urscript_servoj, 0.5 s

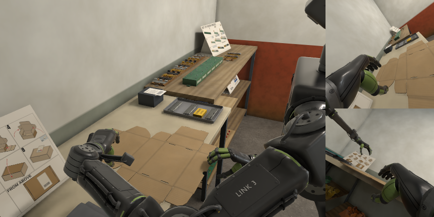R joints -13 40 -60 112 -117 -45 134, 294 -41 0, 73 49 -48, 47 15 87, 62, tips 16 8 124, 21 85 126, 4 85 125, -12 86 122, -27 88 109. L joints 58 56 -55 79 132 -54 -68, 558 224 168, 21 -48 -85, -35 77 -52, 62, tips 15 -8 124, 21 -85 126, 4 -85 125, -12 -86 122, -27 -87 109. Torso joints 425. Base. Camera 113 716 638, 42 -79 -44, -88 -47 -2
servoj([-0.2253, 0.6985, -1.0488, 1.9611, -2.0384, -0.7802, 2.3446]) # right
rq_move(90) # right
set_thumb([0.016, 0.008, 0.124]) # right
set_index([0.021, 0.085, 0.126]) # right
set_middle([0.004, 0.085, 0.125]) # right
set_ring([-0.012, 0.086, 0.122]) # right
set_little([-0.027, 0.088, 0.109]) # right
servoj([1.0039, 0.9699, -0.9615, 1.3736, 2.2975, -0.9407, -1.1917]) # left
rq_move(90) # left
set_thumb([0.015, -0.008, 0.124]) # left
set_index([0.021, -0.085, 0.126]) # left
set_middle([0.004, -0.085, 0.125]) # left
set_ring([-0.012, -0.086, 0.122]) # left
set_little([-0.027, -0.087, 0.109]) # left
set_torso([0.425])
set_base([0.000, 0.000, 0.0000])

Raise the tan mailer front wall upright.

servoj([-0.1189, 0.6532, -0.9982, 1.9057, -1.9551, -0.6985, 2.3525]) # right
rq_move(138) # right
set_thumb([0.015, 0.017, 0.124]) # right
set_index([0.021, 0.075, 0.126]) # right
set_middle([0.004, 0.075, 0.125]) # right
set_ring([-0.012, 0.076, 0.122]) # right
set_little([-0.027, 0.076, 0.109]) # right
servoj([1.0036, 0.9710, -0.9614, 1.3753, 2.2977, -0.9400, -1.1913]) # left
set_middle([0.004, -0.086, 0.125]) # left
